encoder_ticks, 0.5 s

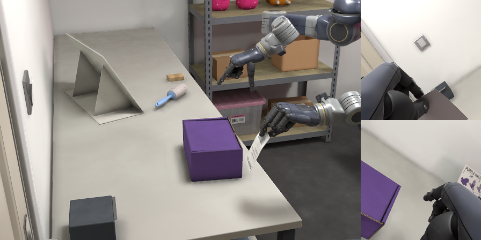R joints 48 86 -84 126 39 -87 79, 474 -145 203, 26 -1 -97, 96 -6 26, 71, tips 15 -12 123, 15 105 124, 7 43 74, -10 40 66, -22 39 60. L joints 61 -3 -42 134 24 -54 -20, 476 252 210, 71 0 -71, -71 0 -71, 0, tips 16 -44 123, 16 -54 125, 6 -45 63, -10 -43 56, -22 -42 51. Torso joints 558. Base. Camera 798 1401 792, -8 -91 -41, -99 10 -3
2594,3029,1093,3480,2494,1055,2947,71,15,-12,123,15,105,124,7,43,74,-10,40,66,-22,39,60,2747,2015,1573,3577,2322,1435,1825,0,16,-44,123,16,-54,125,6,-45,63,-10,-43,56,-22,-42,51,558,0,0,2048

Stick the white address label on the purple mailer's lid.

2642,3026,1094,3441,2540,1195,2785,50,15,4,125,15,93,126,7,43,75,-10,40,66,-21,39,60,2635,2002,1447,3570,2025,1507,2029,1,17,-51,120,19,-41,120,6,-46,63,-10,-42,56,-21,-41,52,558,0,0,2048
